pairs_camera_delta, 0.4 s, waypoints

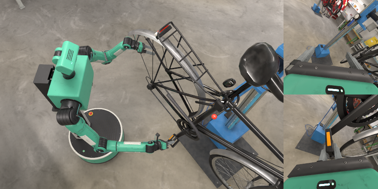R 241 377 1827, 86 -11 49, 50 9 -86, 20. L 86 -346 1809, 94 25 24, 7 53 -85, 110. Camera 2567, -3 -48 -87

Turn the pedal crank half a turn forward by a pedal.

R: position x=-75 y=-111 z=-43 rotation rx=+1.1 ry=-0.7 rz=+0.0 grip=-19 | L: position x=+0 y=-1 z=+0 rotation rx=+0.0 ry=+0.0 rz=+0.0 grip=+1
